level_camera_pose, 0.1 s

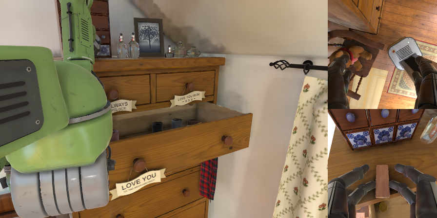R -309 20 864, -21 64 74, 96 0 28, 49, tips 19 -32 147, 18 33 147, -18 21 143, -18 -21 143. L -454 521 606, 8 99 8, 65 1 -76, 126, tips 18 74 147, 18 -74 147, -18 -74 147, -18 74 147. Camera 1608, 0 28 96, 100 -1 0
R423505466479564574596500528049t500500500i500500500m500500500r500500500 L386630401508599508565501424126t500500500i500500500m500500500r500500500

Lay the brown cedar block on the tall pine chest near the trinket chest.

R423505466479564574596500528050i500501500m500505501r500496501
